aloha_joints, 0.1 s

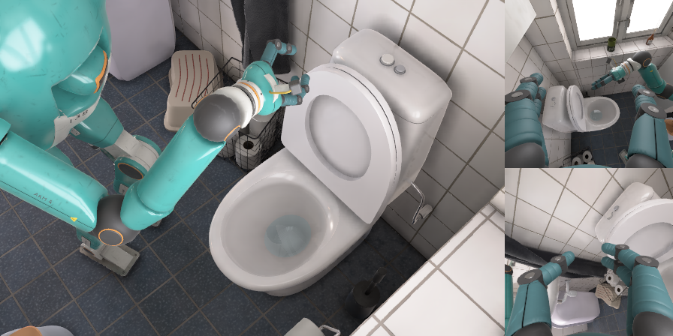R joints 77 11 -13 103 -120 76 -54, 528 153 964, 18 92 -35, 52 -39 -76, 39, tips 0 -30 145, 12 26 146, -12 26 146. L joints 65 103 34 126 -71 83 -62, 395 237 1210, 77 -40 -50, -53 -84 -15, 126, tips 0 75 145, 12 -74 147, -12 -74 147. Torso joints 345. Camera 724 -440 1652, -22 46 -86, 90 43 0
[1.142, 1.805, 0.594, 2.200, -1.232, 1.445, -1.074, 1.00, 0.000, 0.075, 0.145, 0.012, -0.074, 0.147, -0.012, -0.074, 0.147, 1.352, 0.185, -0.231, 1.801, -2.089, 1.332, -0.939, 0.31, 0.000, -0.030, 0.145, 0.012, 0.026, 0.146, -0.012, 0.026, 0.146, 0.345]

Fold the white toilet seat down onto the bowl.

[1.143, 1.806, 0.594, 2.199, -1.231, 1.444, -1.074, 1.00, 0.000, 0.075, 0.145, 0.012, -0.074, 0.147, -0.012, -0.074, 0.147, 1.369, 0.118, -0.305, 1.691, -2.219, 1.283, -0.875, 0.30, 0.000, -0.029, 0.145, 0.012, 0.028, 0.146, -0.012, 0.028, 0.146, 0.345]
